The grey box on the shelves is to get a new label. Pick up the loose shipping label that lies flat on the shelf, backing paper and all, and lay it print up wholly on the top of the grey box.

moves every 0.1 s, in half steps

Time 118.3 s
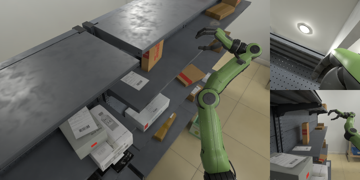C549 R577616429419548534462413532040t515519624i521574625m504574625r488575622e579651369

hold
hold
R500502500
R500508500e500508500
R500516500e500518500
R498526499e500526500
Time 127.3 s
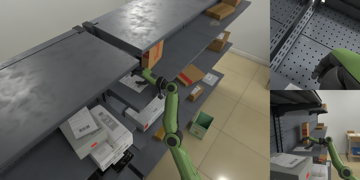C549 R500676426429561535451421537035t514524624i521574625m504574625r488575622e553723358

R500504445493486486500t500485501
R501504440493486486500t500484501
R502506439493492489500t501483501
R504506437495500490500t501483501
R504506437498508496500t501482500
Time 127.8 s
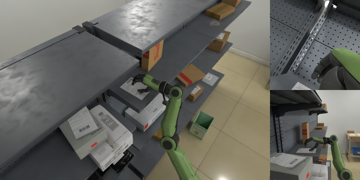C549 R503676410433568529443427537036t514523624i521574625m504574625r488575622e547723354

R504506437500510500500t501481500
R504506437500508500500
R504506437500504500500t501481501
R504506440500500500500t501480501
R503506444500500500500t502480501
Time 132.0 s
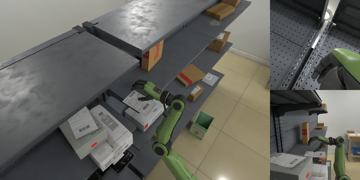C549 R501669394428560534451421536051t514508625i521574625m504574625r488575622e536726348

R543484465507510516500t501510499
R550496456508514518500
R557502451510514519500t500504500
R560506448510514519500t500502500
R560512448510514522500
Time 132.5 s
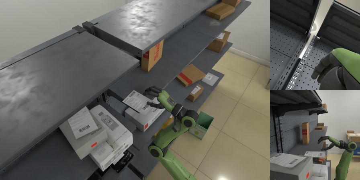C549 R517667382423542548472410533040t515519624i521574625m504574625r488575622e531733349

R557522451510514522500
R553532453509516521500
R541546461508518518500
R526558472508520515500
R513560485507518511500
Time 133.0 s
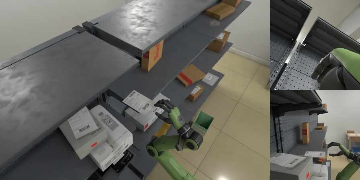C549 R528678373427523564494404528040t515519624i521574625m504574625r488575622e529747355

R505552491503514508500
R502530494502508504500
hold
R500500500
hold
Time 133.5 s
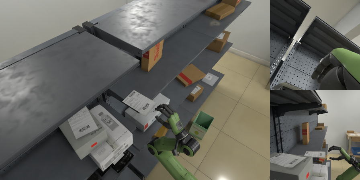C549 R528683372429520568498404527040t515519624i521574625m504574625r488575622e532756361

R497500503498500499500
R489498509494498498500
R482496518490494497500
R475496523487494494500
R472496526485492493500t500503500i500496500m500497500r500496500
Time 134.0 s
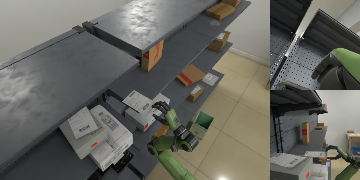C549 R524683376428528563493406534040t515519624i521574625m504574625r488575622e531755360

R471498525485492493500i500499500m500500501
R473498522487494494500t501508499i500496499m500498500r500494500
R479500519488496495500t500504500i500496500m500495500r500495500
R483500514490496497500t500503500r500497500
R489500507t499501501i500497501
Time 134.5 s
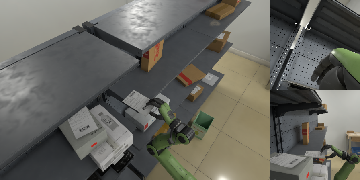C549 R518683381426539556487411544028t515525624i521568625m504568625r488568622e531752358

R496500502t500504500i500498500m500499500
Rt500501500i500499500m500499500
Rt500504499i500497499m500498500r500494500
Rt500502500i500497500m500497500r500496500
Rt500503500i500496500m500496500r500494500
Ri500497500m500496500r500494500
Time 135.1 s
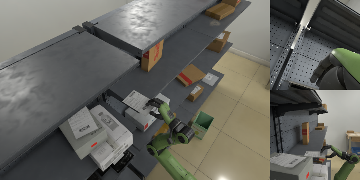C549 R518683381426538556487411544020t515529624i521564625m504565625r488564622e531752358

Rt500503500i500496500m500496500
Rt500503500i500496500m500495500r500494500
Rt500503500i500496500m500495500r500494500
Rt500503500i500496500m500495500r500499500
Rt500498500i500496500m500495500
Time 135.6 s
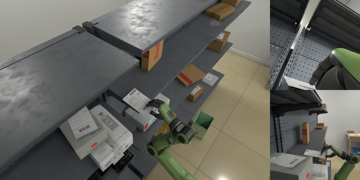C549 R518683381426538556487411543011t515532624i521558625m504558625r487558623e531752358

Ri500496500m500495500
Ri500495500m500498500r500499499
Ri500495500m500500499
Rt500501500m500498499r500499499
Rt500508499i500498499m500496499
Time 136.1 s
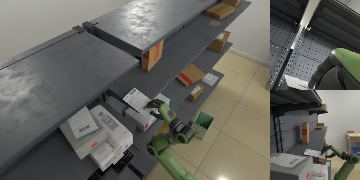C549 R518683381426538556487411544009t515530624i521552625m504556625r487558622e531752358

Rt501514496i500496497m500495498r500498499
Rt502517494i499494496m500493497
Rt501513495
Rt501512496i499495498m501492497
Rt501511497
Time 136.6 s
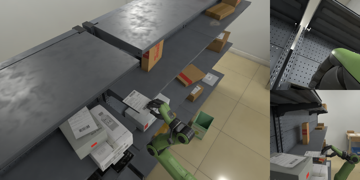C549 R518683381426538556487411543000t515538622i520549623m504556626r487558622e530752358

hold
Rr501497499
R499500502
R499480502502496501500
R500458500503492503500t502511496i500493498m500491496
